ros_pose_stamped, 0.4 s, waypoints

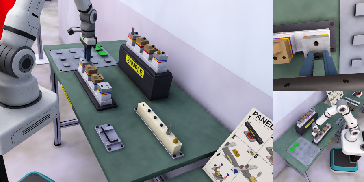R 511 25 103, -1 -1 -100, 55 84 -1, 18. Base. Camera -458 -724 691, 77 35 -53, 48 -87 13
pose: {position: {x: 0.5111, y: 0.0246, z: 0.1026}, orientation: {x: -0.285, y: -0.959, z: 0.004, w: 0.002}}
gripper: {position: 0.0180}
base: {forward: 0.0000, left: 0.0000, turn_left: 0.000}

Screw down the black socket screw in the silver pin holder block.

pose: {position: {x: 0.5093, y: 0.0155, z: 0.1029}, orientation: {x: -0.285, y: -0.958, z: 0.002, w: 0.001}}
gripper: {position: 0.0147}
base: {forward: 0.0000, left: 0.0000, turn_left: -0.001}
